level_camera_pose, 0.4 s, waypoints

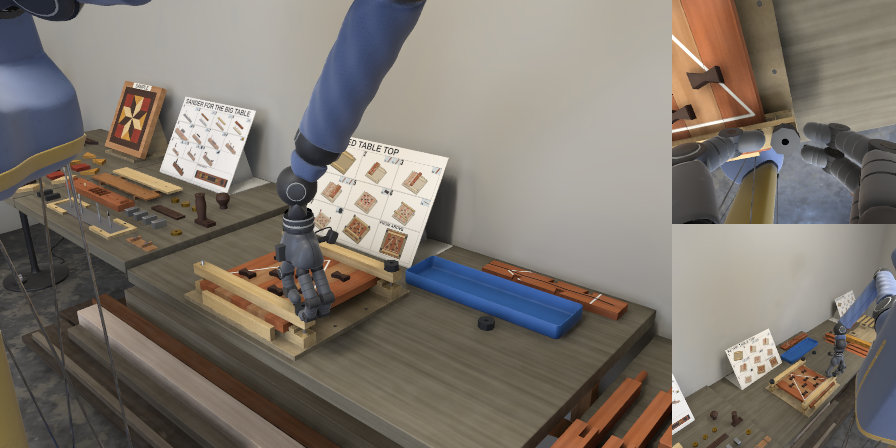R -79 635 1122, 1 100 1, 50 0 -86, 42, tips 0 -33 158, 15 31 160, -15 32 160. Base. Camera 724, -1 37 93, 100 2 0
R480659531501600501550500414042t500500500i500500500m500500500 B500500500

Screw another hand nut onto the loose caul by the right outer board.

R480659531500600501592501461030t500507500i500495500m500495500
